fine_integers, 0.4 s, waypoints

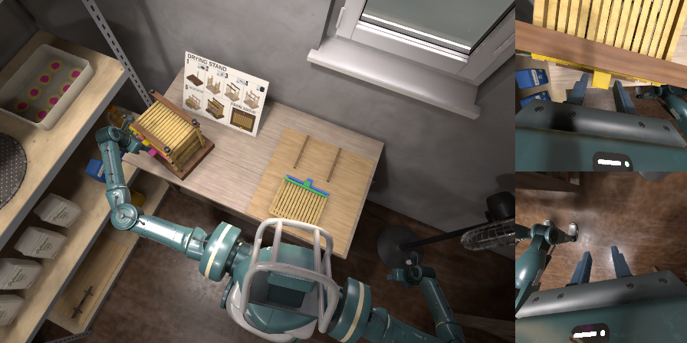R 268 -470 477, -8 8 -99, 31 -95 -10, 36. L 316 724 723, 36 -9 -93, -25 -97 0, 45. Base. Camera 6 66 1850, 33 14 -93, 40 -92 0
26825,-47021,47749,-30068,-4785,1076,3571,31647,72367,72319,30153,-3884,5757,4516,0,0,0

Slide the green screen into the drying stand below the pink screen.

26786,-47023,47773,-30069,-4787,1062,3571,24322,68212,72612,29474,-6353,5010,4516,6,17,3
